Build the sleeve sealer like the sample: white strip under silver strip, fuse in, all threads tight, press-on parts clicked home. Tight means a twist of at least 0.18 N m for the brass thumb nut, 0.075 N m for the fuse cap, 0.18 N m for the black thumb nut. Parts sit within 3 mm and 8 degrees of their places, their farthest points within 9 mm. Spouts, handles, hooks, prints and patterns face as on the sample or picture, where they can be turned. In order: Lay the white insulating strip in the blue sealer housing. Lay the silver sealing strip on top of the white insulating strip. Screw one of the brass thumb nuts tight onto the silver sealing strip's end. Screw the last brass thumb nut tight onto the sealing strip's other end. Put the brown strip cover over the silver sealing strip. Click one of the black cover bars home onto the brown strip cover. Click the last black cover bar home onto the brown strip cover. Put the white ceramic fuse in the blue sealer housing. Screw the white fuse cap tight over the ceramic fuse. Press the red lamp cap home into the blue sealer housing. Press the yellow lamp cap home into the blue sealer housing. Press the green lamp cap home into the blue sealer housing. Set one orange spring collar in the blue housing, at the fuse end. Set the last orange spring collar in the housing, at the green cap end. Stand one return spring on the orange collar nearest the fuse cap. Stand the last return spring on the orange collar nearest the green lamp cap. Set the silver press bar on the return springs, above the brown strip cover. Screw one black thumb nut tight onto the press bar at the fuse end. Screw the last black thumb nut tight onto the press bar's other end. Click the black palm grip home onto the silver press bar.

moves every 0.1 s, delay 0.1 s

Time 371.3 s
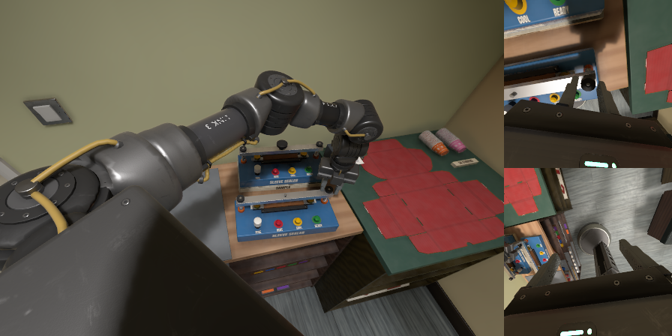C549 R605559245500600500523500403110e619486183 L565656360500600500600500491035e509564350 E540549

L499500500500440500500e499502500
L499500500500440500500e499501500
L500500500500439500500e500499499
L500500500500440500500e501499499
L500500500500440500500e500500500
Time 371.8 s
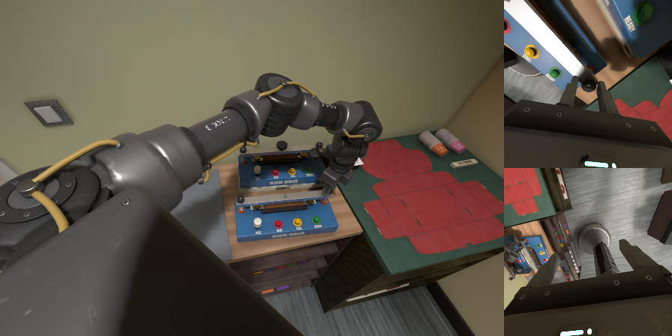C549 R605560245500600500523500403110e620486183 L564657360500600500558500581035e509565349 E540549

L500500500500440500500e499500500
L500500500500440500500e500499500
L500499500500440500500
L500500499500440500500e499501499
L500500500500440499500e499498501
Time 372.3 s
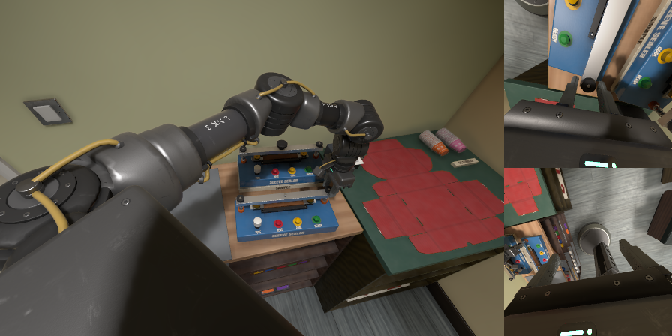C549 R605559245500600500523500403110e619486183 L564656360500600500449500586035e509565349 E540549

L500500500500439500500
L500500500500453500500
L499501500500475500500
hold
hold
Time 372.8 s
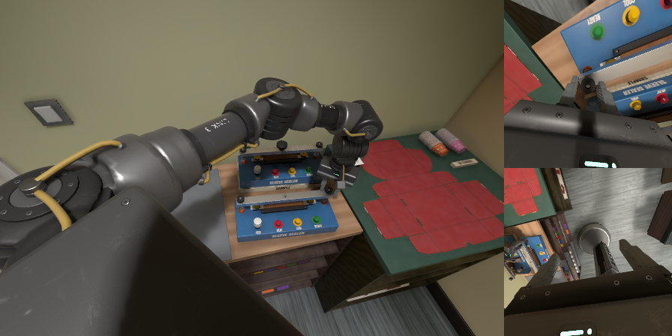C549 R605560245500600500523500403110e619486183 L564657360500600500412500548035e509567349 E540549

hold
L500499500500500500487
hold
hold
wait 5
L499500500
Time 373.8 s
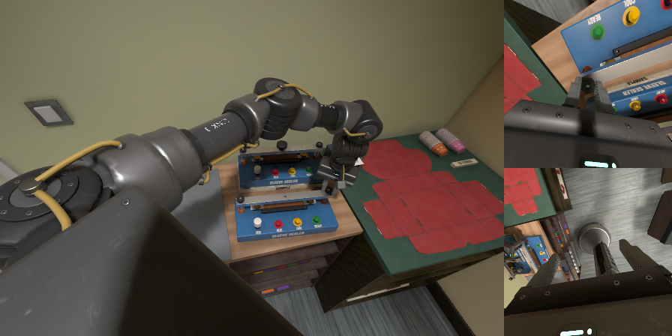C549 R605560245500600500523500403110e619486183 L564656360500600500412500548024e509567349 E540549

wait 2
L499500500500524500500e501492501
L499500500500547500500
L499500500500559500500
L499500500500560500500
L500499500500560500500e504486499
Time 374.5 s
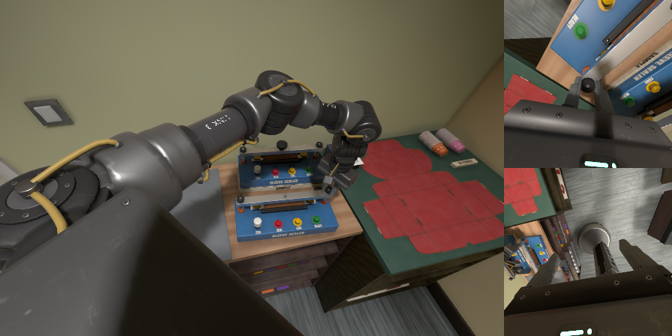C549 R605560245500600500523500403110e619486183 L564656360500600500456500590024e509562350 E540549

L500499500500560500500
L500499499501560500500
L500499499501561500500
L500499499500560500500
L499499499500560500500e503493499
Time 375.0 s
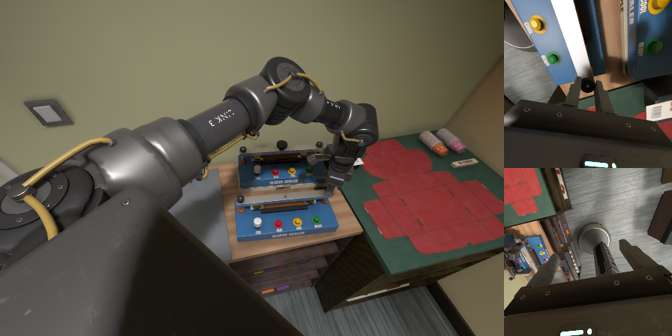C549 R605560245500600500523500403110e619486183 L564656360500600500556500583024e511555348 E540549

L499499498501560500500e500498500
L499499498501560500500e500500501
L499499498500560500500e501499500
L499499498500560500500e499501500
L498499498500560500500e500500501
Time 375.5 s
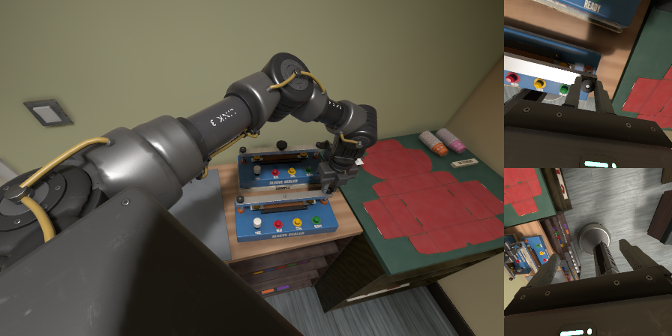C549 R605560245500600500523500403110e619486183 L564656360500600500600500494024e511555348 E540549

L498499498500560500500e499500501
L498499498500560500500e500498500
L498499498500560501500e501501499
Re500500500 L497499498501560501500e500500500
L497499498501560500500e498501502
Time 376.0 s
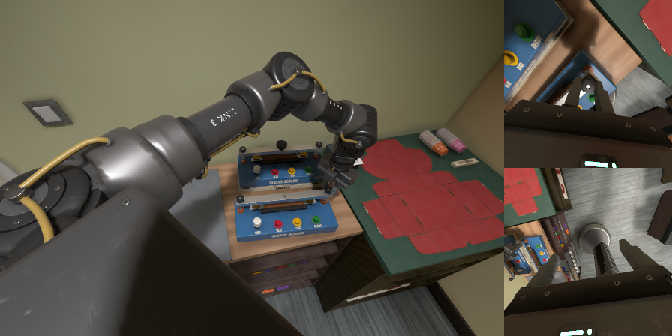C549 R605558245500600500522500403110e619486183 L565655360500600500545500411024e512554348 E540549

L497499498500560500500e499499501
L497499499500560501500e500501499
L497499499500560501500e502499499
L497499499500560501500e500501499
L497499500501559500500
